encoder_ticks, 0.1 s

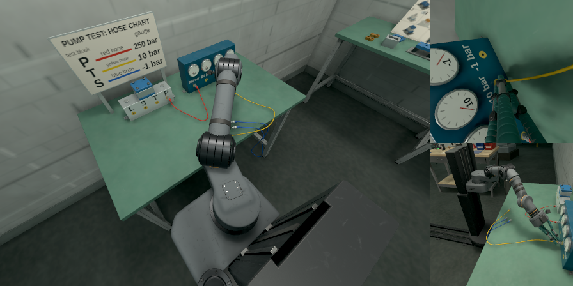R joints 17 30 66 63 77 19 -43, 743 -495 854, 70 -34 -63, -71 -26 -65, 14. Torso joints 696. Base. Camera -7 125 1517, 44 -34 -83, -61 -79 0
2241,2387,2795,2768,2929,2261,1557,14,696,0,0,2048

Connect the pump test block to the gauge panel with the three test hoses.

2258,2348,2813,2739,2920,2258,1581,0,695,0,0,2048
